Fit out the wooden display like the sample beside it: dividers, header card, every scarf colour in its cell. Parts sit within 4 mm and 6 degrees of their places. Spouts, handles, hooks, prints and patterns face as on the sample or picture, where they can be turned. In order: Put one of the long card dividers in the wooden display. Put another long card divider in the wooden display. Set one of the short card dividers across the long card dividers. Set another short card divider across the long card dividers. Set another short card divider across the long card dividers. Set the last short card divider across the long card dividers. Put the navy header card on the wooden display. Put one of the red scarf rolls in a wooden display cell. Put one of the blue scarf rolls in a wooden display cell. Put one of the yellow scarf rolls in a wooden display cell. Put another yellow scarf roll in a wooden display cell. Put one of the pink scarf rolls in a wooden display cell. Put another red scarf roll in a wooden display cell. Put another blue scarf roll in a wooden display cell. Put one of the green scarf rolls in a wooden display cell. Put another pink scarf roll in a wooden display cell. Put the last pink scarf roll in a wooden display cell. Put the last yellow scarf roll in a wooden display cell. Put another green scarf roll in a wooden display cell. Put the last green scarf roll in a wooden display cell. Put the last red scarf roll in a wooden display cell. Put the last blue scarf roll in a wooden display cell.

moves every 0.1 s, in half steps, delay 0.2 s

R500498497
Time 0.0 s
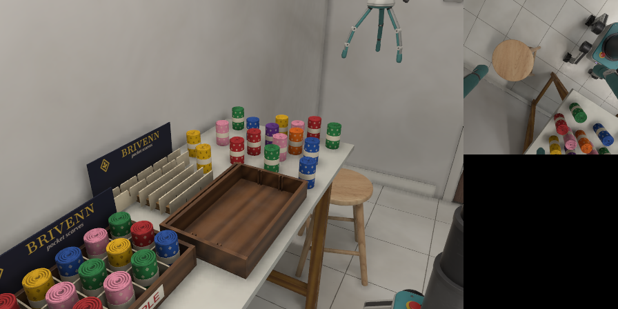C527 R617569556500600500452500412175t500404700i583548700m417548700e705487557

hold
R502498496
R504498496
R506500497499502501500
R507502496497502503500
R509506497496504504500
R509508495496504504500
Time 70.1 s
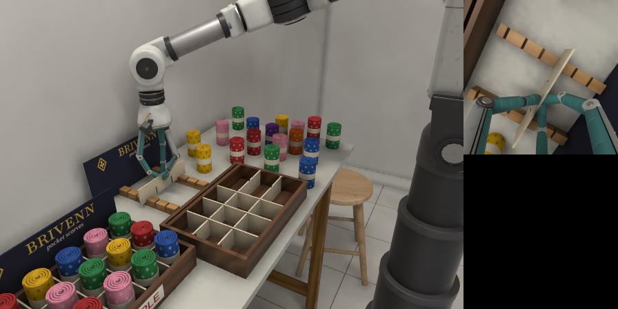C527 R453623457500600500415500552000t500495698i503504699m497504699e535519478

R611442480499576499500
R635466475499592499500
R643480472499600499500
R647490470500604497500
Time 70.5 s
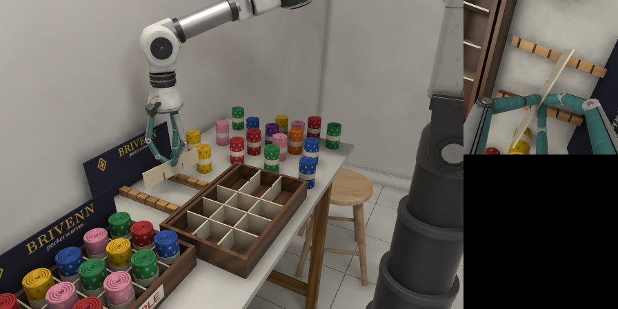C527 R463612455499600500430500572000t500495698i503504699m497504699e541511490

R646494469500606497500e570488562
R645498470500604497500e569492555
R640500472499602499500e569498550
R631502474499594499500
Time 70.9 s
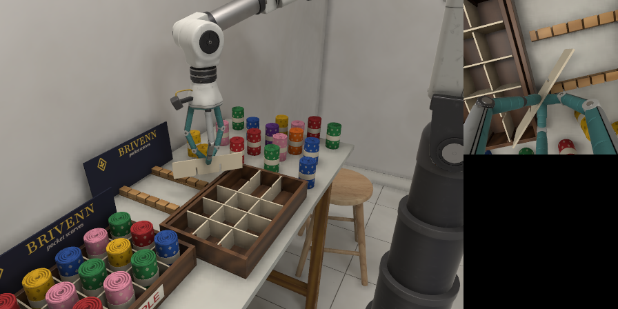C527 R487609451499600500481500598000t500495698i503504699m497504699e554508503

R616504474499584499500
R587506480500562497500
R559506486500542497500
R531506490500524497500
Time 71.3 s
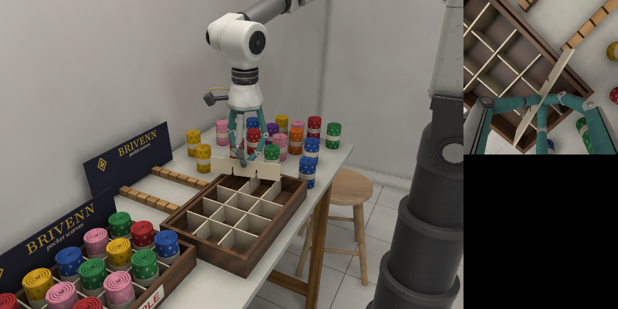C527 R509610447499600500535501594000t500495698i503504699m497504699e564508511

R514502494
hold
hold
hold
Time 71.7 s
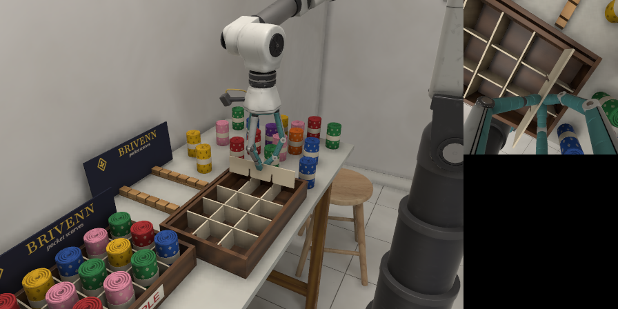C527 R517611446500600499552501586000t500495698i503504699m497504699e568509512

R500500497506500503500
R500500494510500504500
R500500492513500507500
R500500492514500508500
R501506493
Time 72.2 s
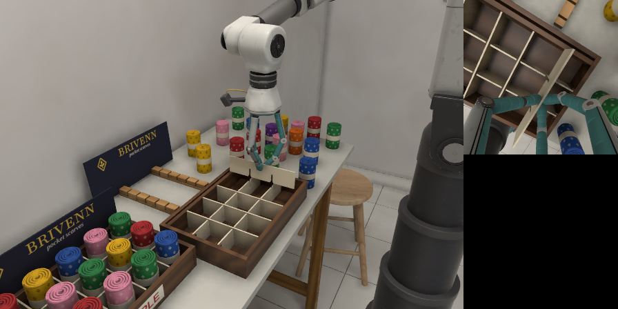C527 R517611446499600502552499585000t500495698i503504699m497504699e567509512

R503512494
R504514496503500500500
R505514494
R505512494
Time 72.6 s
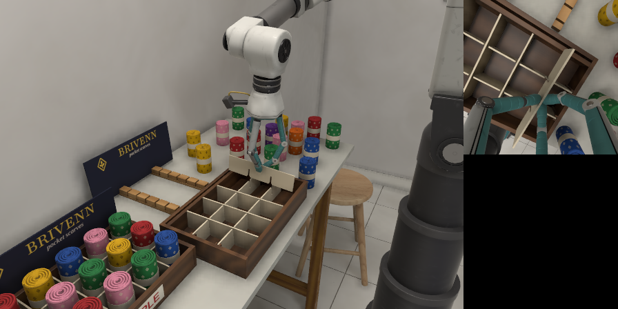C527 R517612445496600508553496585000t500495698i503504699m497504699e564509510

R504510496499500499500
R499510499497500494500
R494508500494500492500
R494506500
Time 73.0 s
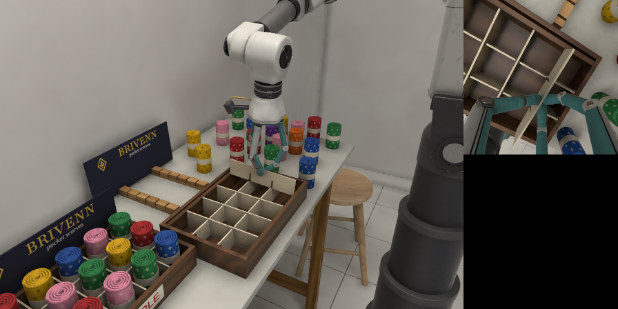C527 R517614445496600508552495585000t500495698i503504699m497504699e564511509

hold
hold
hold
R499510499500500497500
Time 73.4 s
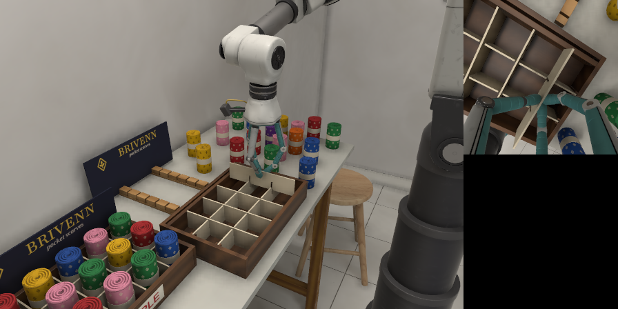C527 R517616445500600505552495585000t500495698i503504699m497504699e564512509

R499522499498500496500
R499532499
R500536497
R501534499
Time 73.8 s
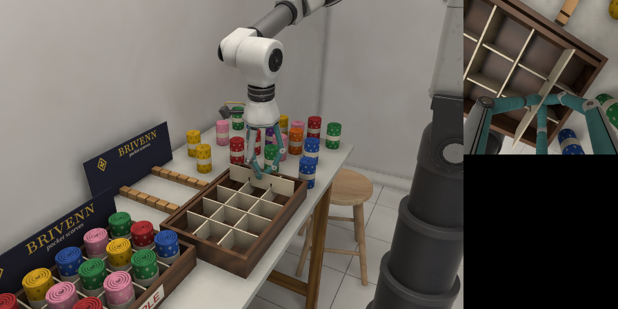C527 R517618445501600505552495585000t500495698i503504699m497504699e563513509

R501530499
R499524499
R499516499
hold
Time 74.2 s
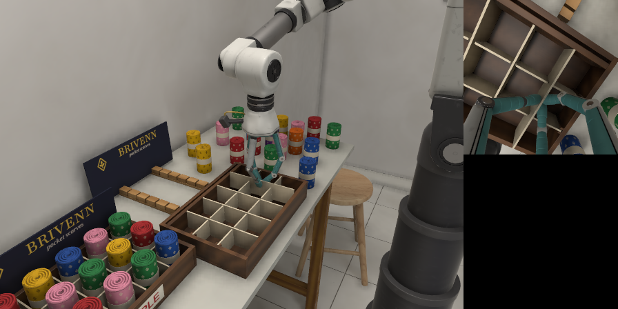C527 R517623445502600504552495585000t500495698i503504698m497504699e563516508

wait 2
Rt500526488i467479480m533479480
Rt500509497i488492495m512493495
Rt500499500i501500500m499500500
Rt500499500i501500500m499500500
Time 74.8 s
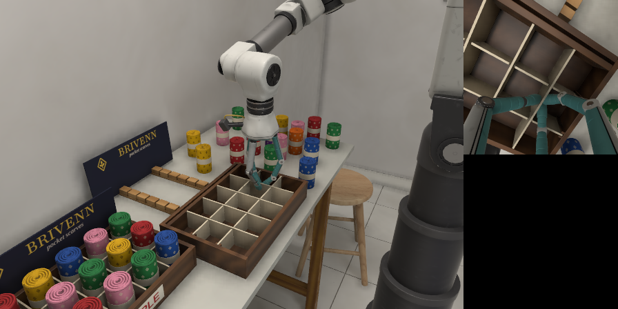C527 R517625445502600504552495585000t500495698i503504699m497504699e563517508

Rt500499500i501500500m499500500
Rt500499499i501501499m499500499
Rt500495500i506503500m494503500
Rt500488501i511504500m490504500
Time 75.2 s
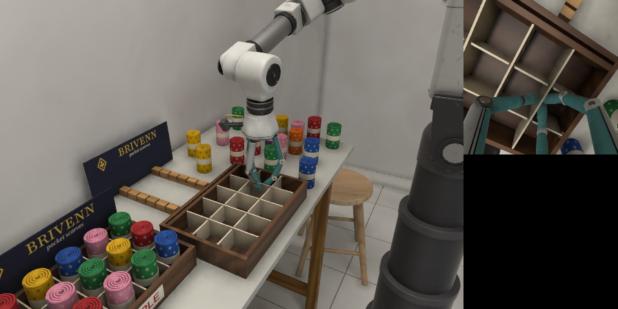C527 R516625445502600505552495585004t500492698i505506699m494506700e563517508

Rm491504500
Rt500495501m495501500
Ri505501501
R501488499m497500501
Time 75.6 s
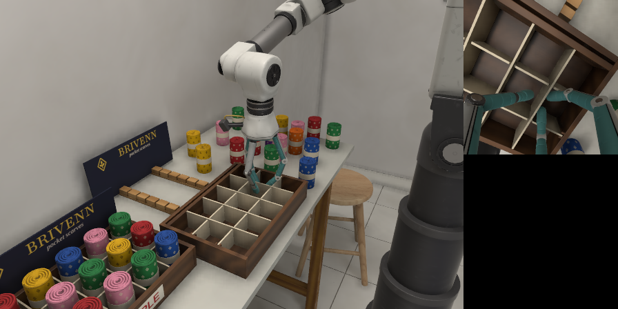C527 R517625445502600504552495585022t500480699i513509698m486510699e563517507

R500472497i506501502m496500501
R496442499500498500500i506501502e500462511
R487414502500492500500i502500501m499500500
R462398509503480500500i499499500m501500500
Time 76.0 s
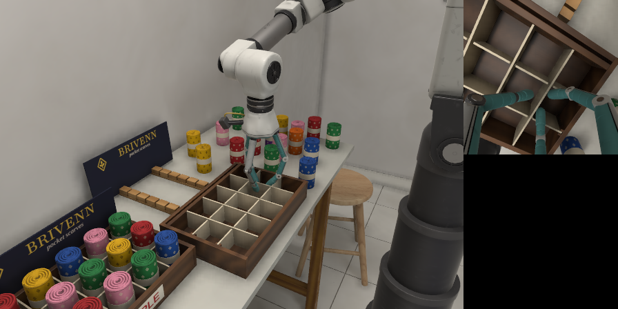C527 R517623445502600504552495585027t500481699i518510700m483509700e563516508

R440396515504466501500i498499499
R412410522506452500500
R394428527506442500500
R381450529507436501500
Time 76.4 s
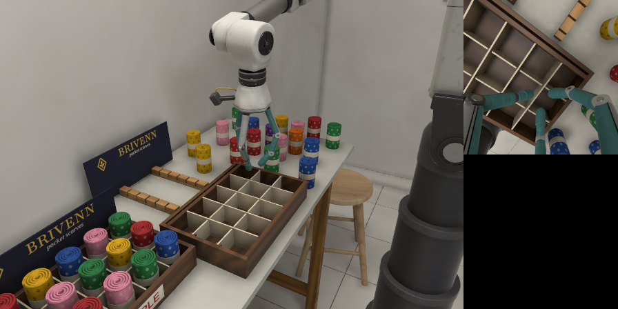C527 R510607447500600506541494591026t500481699i517509700m483509700e561507509

R374466533507432501500
R371478533509430502500
R370486535507428501500
R370492535507426504500
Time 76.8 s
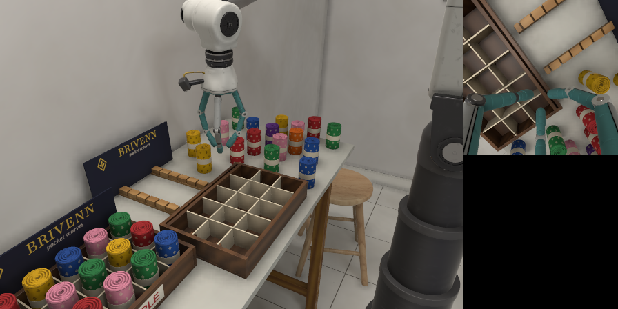C527 R490599453498600509506491599025t500481699i517509699m483509700e554500505

R368496536507426504500
R371498536507428504500
R373498535507430504500
R375498535507430504500
